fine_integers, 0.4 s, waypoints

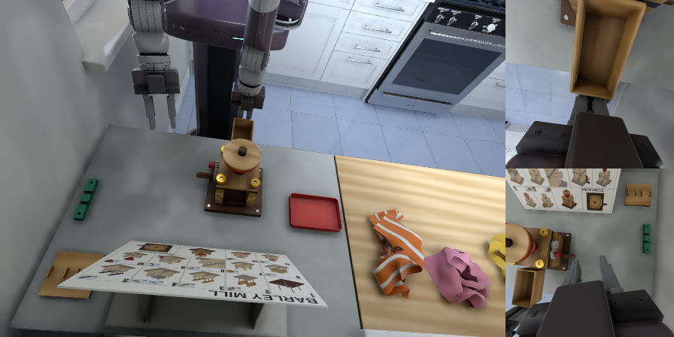R 459 -85 233, 48 12 -87, 26 -97 0, 36. L 293 116 117, 1 0 -100, -1 -100 0, 14. Base. Camera 886 83 716, -56 10 -83, -5 99 15
45892,-8542,23292,-29515,-3889,-7860,3641,29275,11615,11662,31397,-173,97,1448,0,0,0

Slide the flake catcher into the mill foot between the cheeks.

45855,-8555,23288,-29513,-3891,-7860,3641,29406,11623,10869,31355,-48,280,0,-16,-1,0
